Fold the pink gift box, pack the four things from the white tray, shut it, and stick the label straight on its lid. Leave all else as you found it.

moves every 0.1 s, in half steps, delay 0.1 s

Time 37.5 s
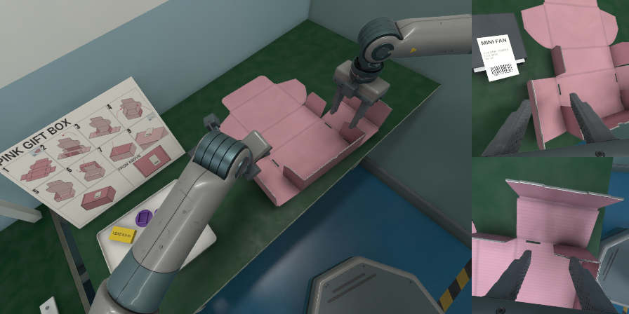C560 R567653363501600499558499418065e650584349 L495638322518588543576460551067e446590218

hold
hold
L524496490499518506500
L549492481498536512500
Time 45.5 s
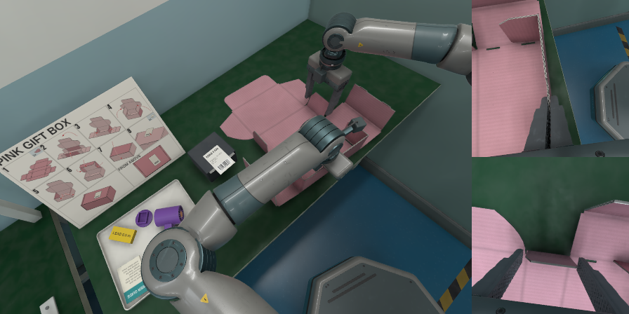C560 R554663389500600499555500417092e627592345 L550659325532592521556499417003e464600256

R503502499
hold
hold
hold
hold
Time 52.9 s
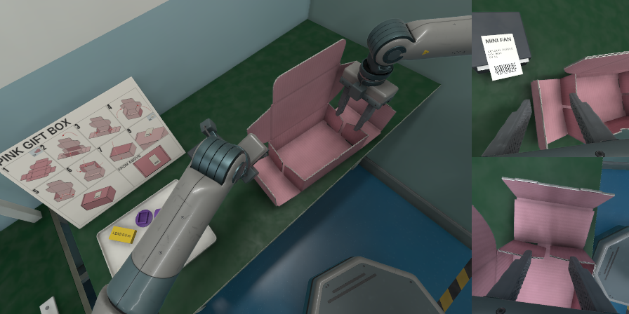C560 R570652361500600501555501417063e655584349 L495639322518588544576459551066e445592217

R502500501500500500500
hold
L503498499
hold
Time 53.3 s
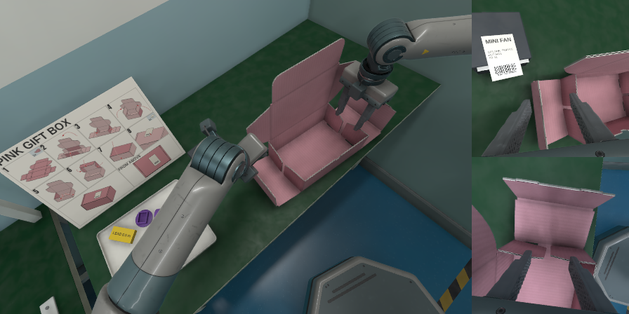C560 R570652361500600501555501417064e655583349 L494640322518588544576459551066e445592217

L504496497
R503498499
hold
hold
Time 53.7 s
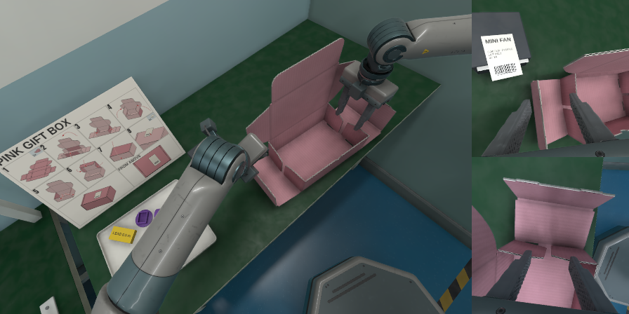C560 R570652361500600501555501417064e655583349 L495639322518588544576459551066e445591217

hold
hold
R503498499
hold
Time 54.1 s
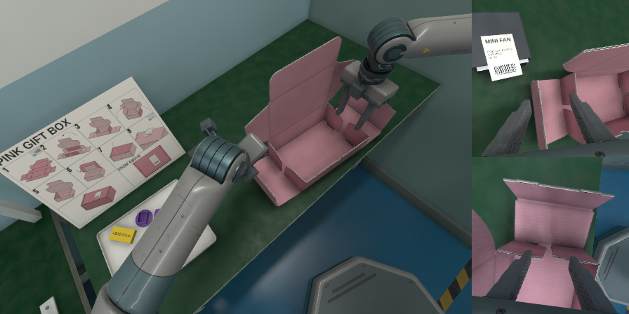C560 R570652361500600501555501417064e655583349 L495639322518588544576459551066e445591217

hold
hold
hold
R501500498500500500504 L503518499501500498500
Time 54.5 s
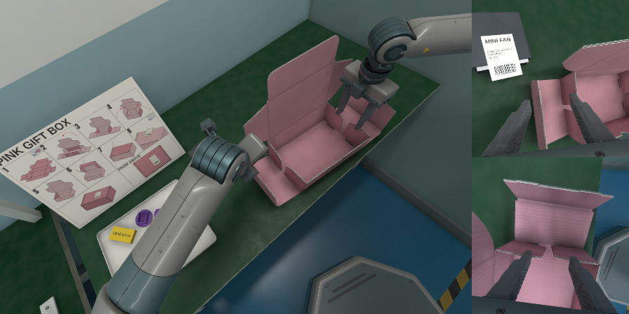C560 R570651361500600501555501417064e655583349 L495639322518588544576459551066e445591217

L504540502503500495500
L505570503505500491500
L505590503508502489500
L507600504509502487500
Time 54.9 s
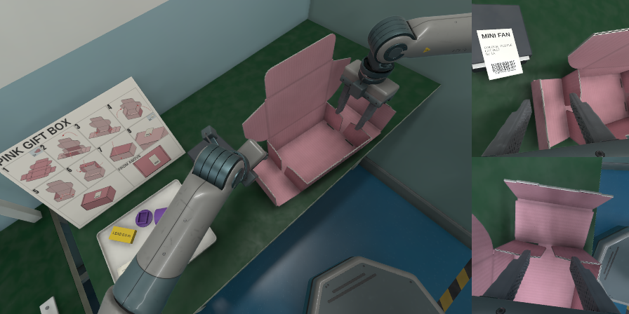C560 R570651361500600501555501416068e655583349 L495646322521587545574456550066e445595216

L507600504509502487500
L505588503508500489500
L509568505507500490500e501534489
L527532517510500485500
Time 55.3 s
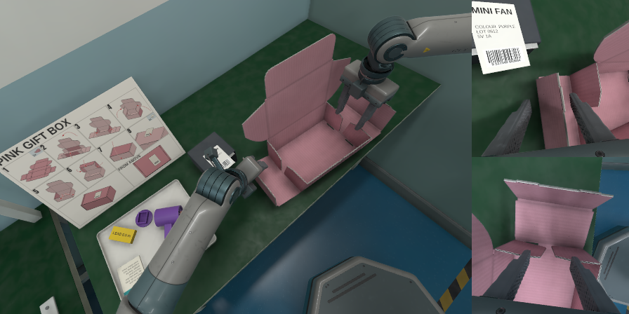C560 R570651361500600501555501416068e655583349 L496664323528582549571448547066e445606211

L551494532513500480540
L567448541516500475540
L570412542519500474528
L563404539519500474500
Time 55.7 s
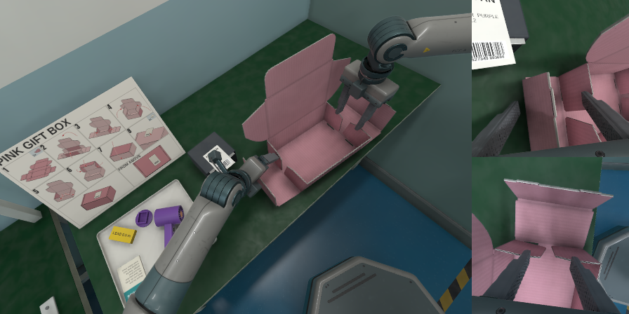C560 R570651361500600501555501416068e655583349 L503661328536576555565438543112e445607212

L553410533519500474500
L548430528515500476500
L545446526512500482500
L545462526508500489500
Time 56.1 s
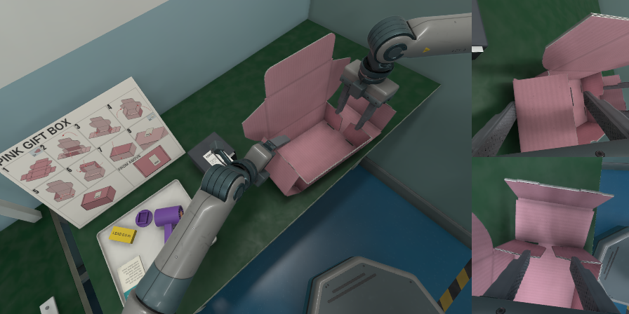C560 R570651361500600501555501416068e655583349 L512647334546564562555425537112e446608215

L545474526
L538488523e508498532
L526500514
L504516500501500498500
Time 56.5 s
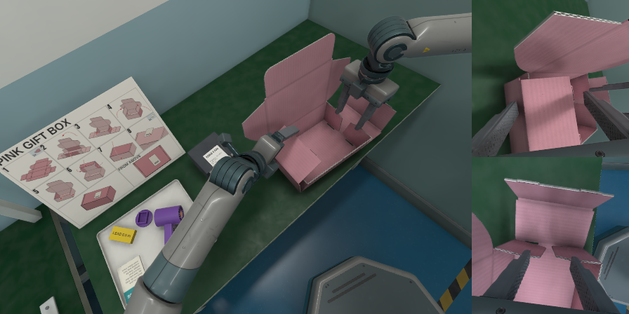C560 R570651361500600501555501417068e655583349 L517644338548562563553423535112e447608219

L490528490501500498460
L484528487501500498460
L490516490500500500460
L496506495500500500487
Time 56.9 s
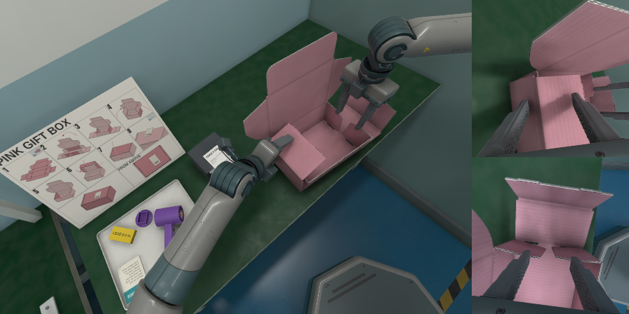C560 R570651361500600501555501416068e655583349 L516648336548561563553423535063e447609217

hold
hold
hold
hold
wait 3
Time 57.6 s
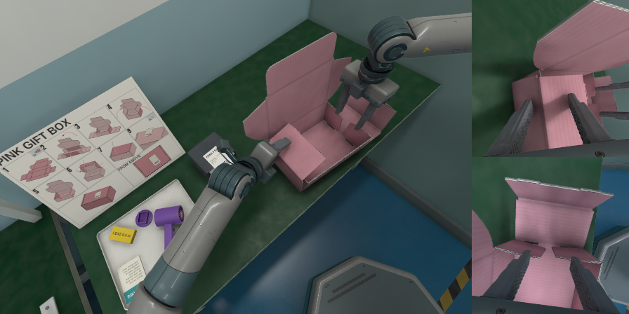C560 R570651361500600501555501417068e655583349 L515648336548561563553423535060e447609217

L503496499
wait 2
R501518498
R501530498
R501534498
R505536498498500499487
R507536499
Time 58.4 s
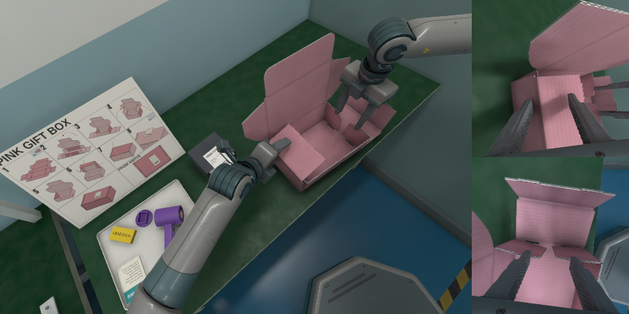C560 R570651361499600502555502417066e654583349 L515648336548561563553423535060e447609217

R506532501
L504500502
hold
hold
R507522499 L506502506497494514500
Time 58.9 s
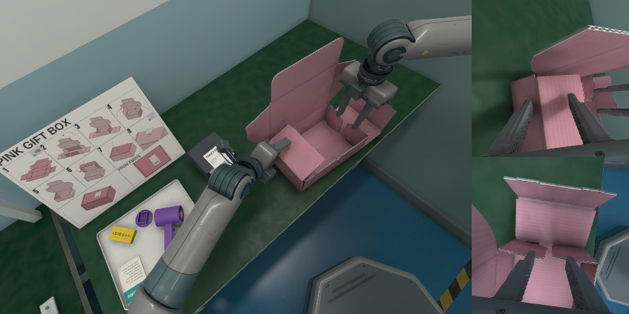C560 R570652361499600501555502417052e655584349 L515648336548561563553423535060e447609217

R507516499 L507504508495490527500
R507514499 L509506512492486539500
L509504514492484544500
L509504514492484544500
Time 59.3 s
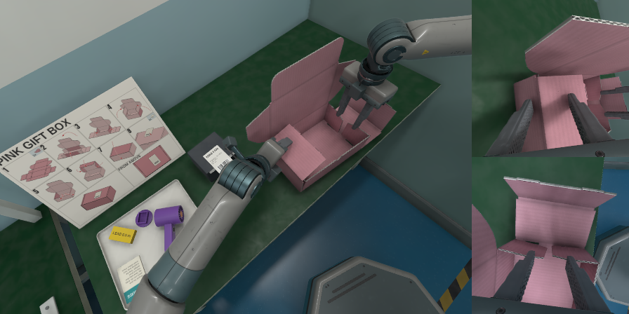C560 R570652361499600501555501417053e655584349 L516649337535569563562432540060e448606224

L507504513494484545500
L505506512493486546500
L503510511495488547500e537474583
R504516500498500499500 L503512511495488547500e542476586
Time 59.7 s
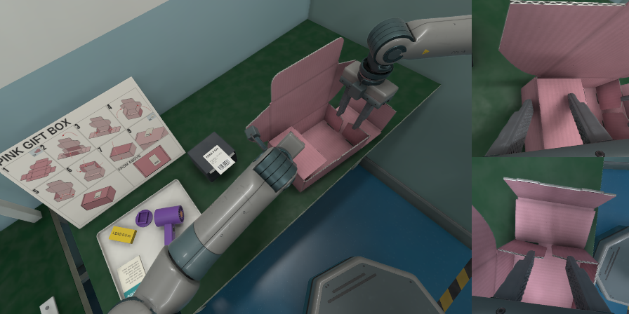C560 R570652361499600501555501417053e655584349 L517650339512578562573451548060e453602237

L502516508497490548500e544480583
L502522508497492548500e548484583
L501528507497494548500
L497536505495494547500
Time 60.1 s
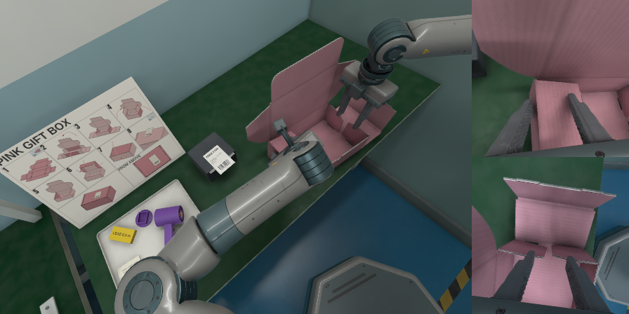C560 R570652361499600501555501417053e655584349 L517653340487579560580473553060e460599250

L490542501498496546486
L480544496501496544500
L475544491509498539460
L473540490513498530462
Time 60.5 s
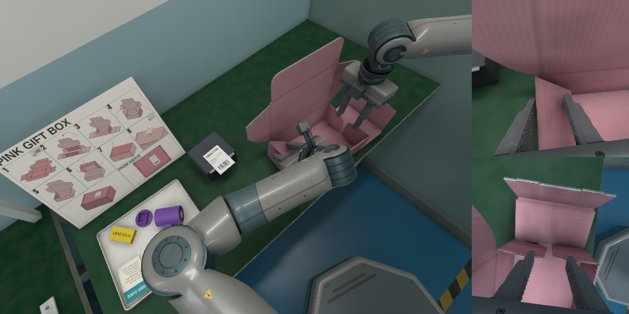C560 R570652361499600501555501417053e655584349 L515659340465573559583495556033e466600258

R503516499 L483540493516502517500
L492540498
L493540501504500502500
L496532500e502508501
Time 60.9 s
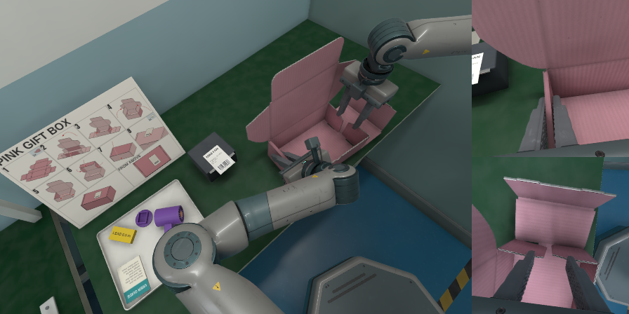C560 R570652361499600501555501417053e655584349 L512663339458563565583500555010e466605258

L497528501e502506501
L498536499496500498497
L498550499
L498562499
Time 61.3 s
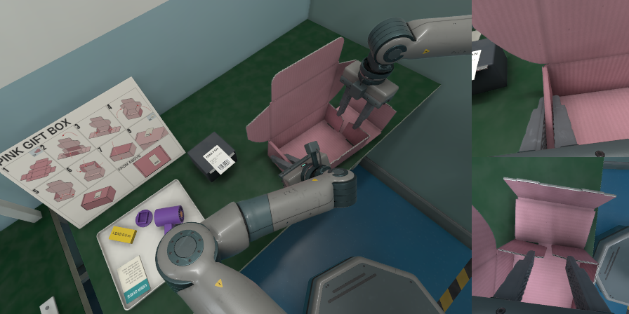C560 R570652361499600501555501417053e655584349 L512664339457562565584500555009e467605258

L498572499
L499568497
L498560499
L496534500500498500506
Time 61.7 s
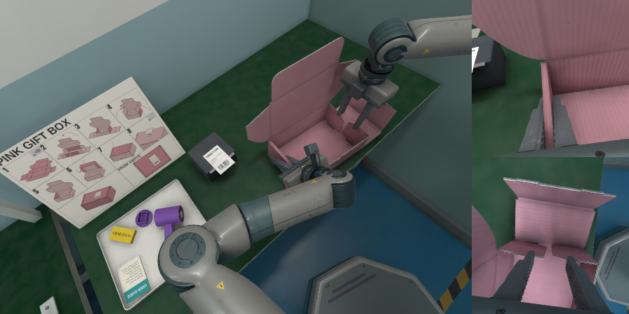C560 R570652361499600501555501417054e654584349 L512668338459566563584500555010e467607258

L493508505507498504500
L493502505e502506501
hold
L494500506
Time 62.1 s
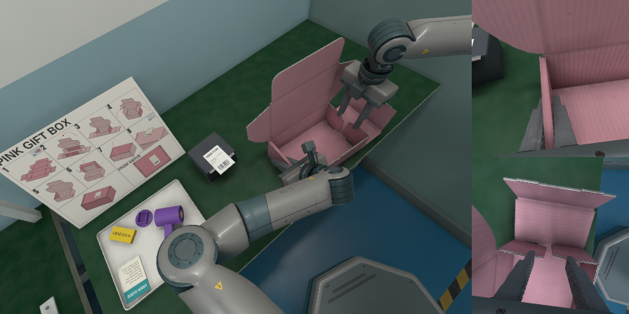C560 R570652361500600501555501417053e655584349 L512669338460568561584500555009e466606258

hold
hold
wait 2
R511482508499480502500
R517450518502460505500
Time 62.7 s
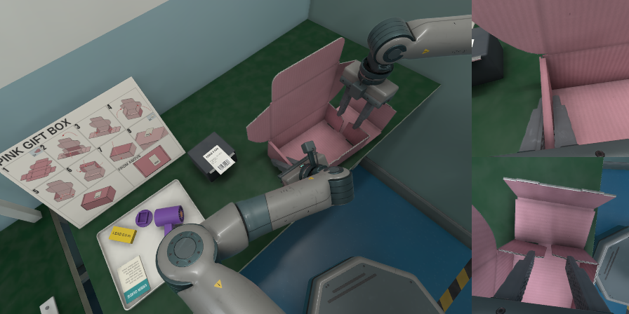C560 R570652361500600501555501417053e655584349 L512669338460568562584500555009e466606258

R524438527504438514500
R530438525507426520500
R534456525510418524500
R535464528512414525500
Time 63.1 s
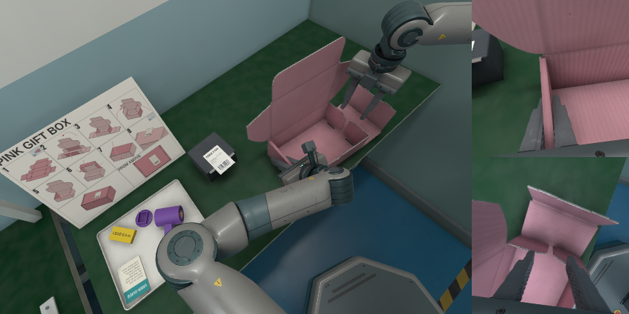C560 R574644365492600501579507440054e665582348 L512668338459566563584500555009e466606258

R535470528512412525500
R535472528512412525512
R535478532516414525500
R533486540522416528500e571524486
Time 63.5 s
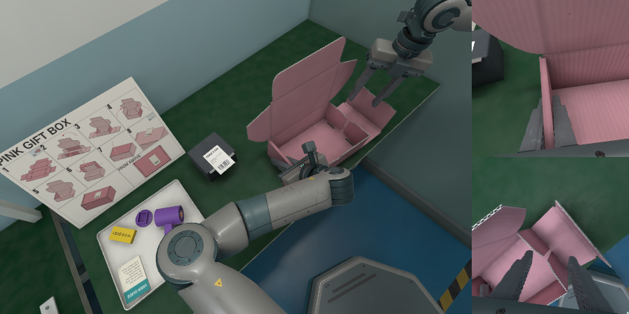C560 R579639369479598501596520478066e675584347 L512668338459567562584500555009e466606258

R530498550529420531500
R527506555530424532500
R523508551528434529500
R518508542524448522500
